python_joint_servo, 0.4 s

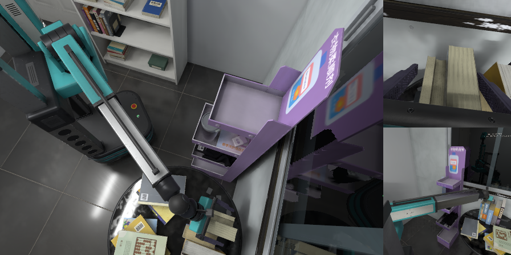R joints 78 88 352 30 -47 -43, 361 -1003 897, 49 -56 -66, -75 -67 1, 128. Torso joints 591. Camera 238 -911 1904, 17 33 -93, 90 -44 1
arm.servo_j([1.365, 1.530, 0.352, 0.526, -0.828, -0.746])
arm.gripper.move(0.128)
torso.move(0.591)

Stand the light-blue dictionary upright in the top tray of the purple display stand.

arm.servo_j([1.396, 1.528, 0.312, 0.537, -0.848, -0.763])
